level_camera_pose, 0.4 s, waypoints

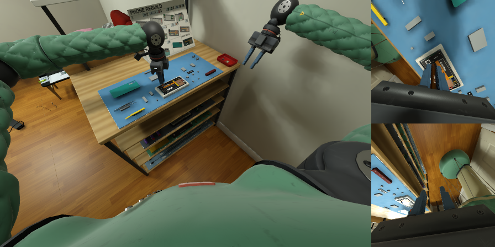R 306 343 574, -39 87 -31, 62 0 -79, 34. L -125 418 546, 0 100 0, 11 0 99, 12. Base. Camera 501, 0 83 55, 100 0 0
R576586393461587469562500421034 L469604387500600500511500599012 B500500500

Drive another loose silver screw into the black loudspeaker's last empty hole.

R576586394 L469605387500600500585500552000
